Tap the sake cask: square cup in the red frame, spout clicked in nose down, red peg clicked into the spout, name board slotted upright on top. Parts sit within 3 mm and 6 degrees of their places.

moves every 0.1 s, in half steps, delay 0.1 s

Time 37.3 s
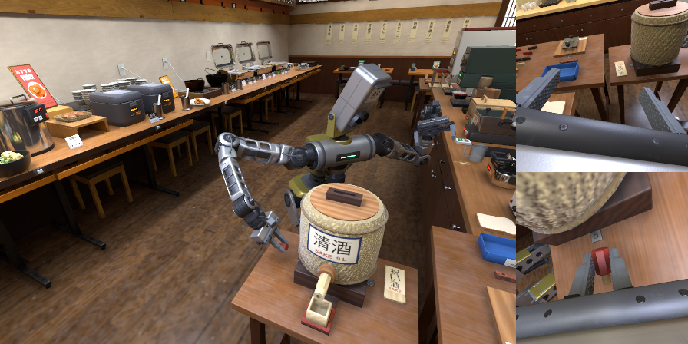C527 R519671432566575492452534419021e467601501 L672600501462530412420537547110e707649576

R480484442509526476500
R482486441509524476500
R484486440509524476500
R487486438510524473500
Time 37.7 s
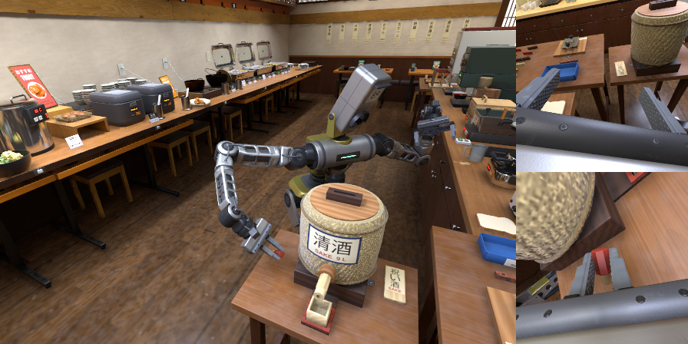C527 R515668418578560483446551434021e467609496 L672600501462530412420537547110e707649576

R489486437510524473500
R491486436510522473500
R492486435511522475500
R495488436509522476500
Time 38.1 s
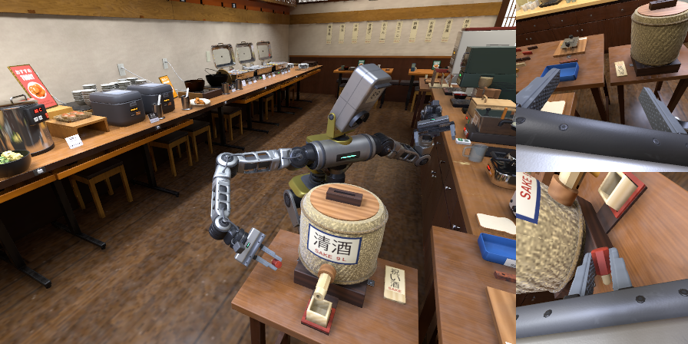C527 R513665403585545473447567448021e468619488 L672600501462530412420537547110e707649576

R498488437508522474500
R502488436510522473500
R505490437513522474500
R509490439513522474500
